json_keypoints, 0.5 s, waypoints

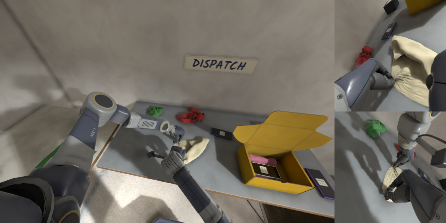R 431 35 35, -1 0 -100, 100 -10 -1, 0, tips 14 38 125, 16 52 126, 7 45 63, -10 43 56, -22 42 51. L 575 23 15, -1 1 -100, -64 77 1, 0, tips 14 -42 125, 17 -51 125, 6 -44 67, -10 -40 59, -21 -40 54. Base. Head 10 42. Camera 114 15 684, 73 13 -67, 17 -98 0
{"right": {"points": [431.7, 35.1, 154.5, 421.1, 36.2, 34.6, 441.0, 34.2, 34.5], "thumb": [14.5, 38.3, 125.4], "index": [16.5, 51.9, 125.6], "middle": [6.6, 45.2, 62.5], "ring": [-10.4, 42.7, 55.9], "little": [-21.8, 41.6, 51.1]}, "left": {"points": [575.6, 22.0, 135.2, 568.3, 30.7, 15.3, 581.0, 15.3, 15.1], "thumb": [14.0, -41.5, 125.3], "index": [16.7, -50.5, 125.3], "middle": [6.3, -44.1, 66.7], "ring": [-9.6, -40.2, 59.1], "little": [-21.2, -40.1, 53.7]}, "base": [0.0, 0.0, 0.000], "head": [0.175, 0.735]}

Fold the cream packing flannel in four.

{"right": {"points": [432.3, 35.2, 154.2, 421.6, 36.2, 34.3, 441.5, 34.3, 34.1], "thumb": [15.5, 54.1, 120.3], "index": [18.5, 38.8, 120.6], "middle": [6.6, 45.0, 63.1], "ring": [-10.6, 43.1, 55.6], "little": [-21.2, 40.9, 51.7]}, "left": {"points": [575.8, 23.0, 135.3, 568.4, 31.9, 15.4, 581.1, 16.5, 15.2], "thumb": [15.6, -55.6, 120.6], "index": [18.6, -37.5, 120.6], "middle": [6.3, -45.1, 62.9], "ring": [-10.6, -41.9, 56.6], "little": [-21.5, -41.8, 50.5]}}
